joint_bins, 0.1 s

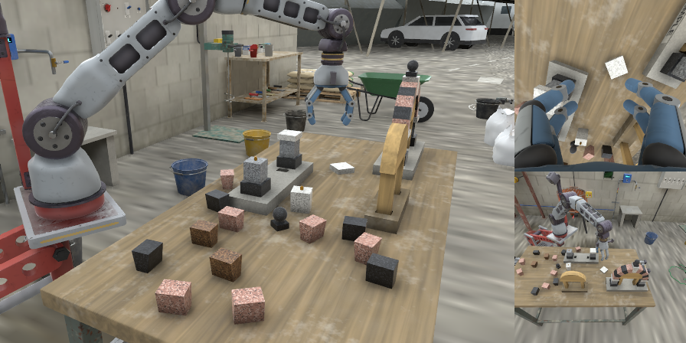R joints 17 44 60 0 76 20, 971 -205 161, 0 0 -100, 79 -61 0, 73, tips 18 -45 147, 18 45 147, -18 45 147, -18 -45 146. Torso joints 346. Base. Camera 174 -1028 423, 52 78 -35, 83 -56 0

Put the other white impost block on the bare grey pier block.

128 136 123 128 124 110 149 128 128 128 128 128 128 128 128 128 128 128 128 128 128 128 128
